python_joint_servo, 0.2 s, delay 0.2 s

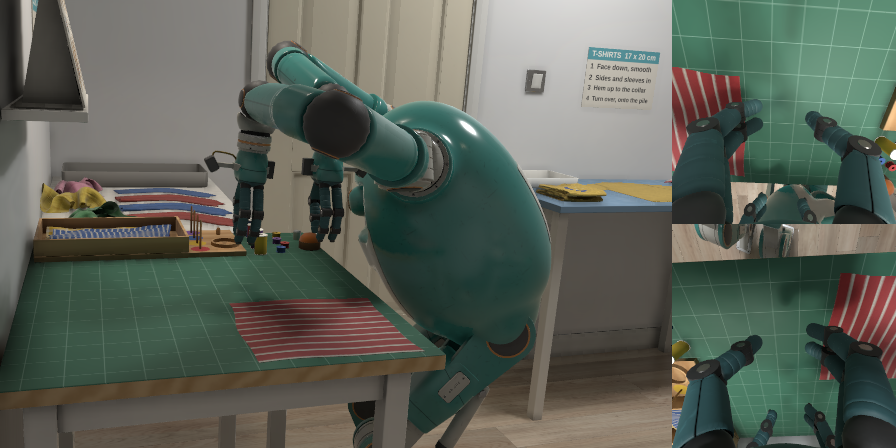R joints 154 8 -82 95 116 -74 7, 236 208 108, 3 2 -100, -33 94 1, 48, tips 0 -33 146, 12 32 147, -12 32 147. L joints 112 98 -64 138 -76 90 -2, 378 262 108, 10 4 -99, 33 -94 0, 47, tips 0 33 146, 12 -32 147, -12 -32 147. Torso joints 349. Base. Camera 224 1513 412, -1 -98 -22, -100 0 6
right.servo_j([2.680, 0.133, -1.437, 1.655, 2.024, -1.294, 0.117])
right.gripper.move(0.048)
right.move_thumb(0.000, -0.033, 0.146)
right.move_index(0.012, 0.032, 0.147)
right.move_middle(-0.012, 0.032, 0.147)
left.servo_j([1.957, 1.705, -1.109, 2.415, -1.322, 1.567, -0.041])
left.gripper.move(0.047)
left.move_thumb(0.000, 0.033, 0.146)
left.move_index(0.012, -0.032, 0.147)
left.move_middle(-0.012, -0.032, 0.147)
torso.move(0.349)
base.move(0.000, 0.000, 0.000)

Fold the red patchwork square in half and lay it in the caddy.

right.servo_j([2.682, 0.129, -1.437, 1.650, 2.025, -1.295, 0.117])
right.move_index(0.012, 0.033, 0.147)
left.servo_j([1.955, 1.713, -1.108, 2.417, -1.321, 1.564, -0.047])
left.gripper.move(0.048)
left.move_thumb(0.000, 0.034, 0.145)
base.move(-0.020, 0.052, -0.002)
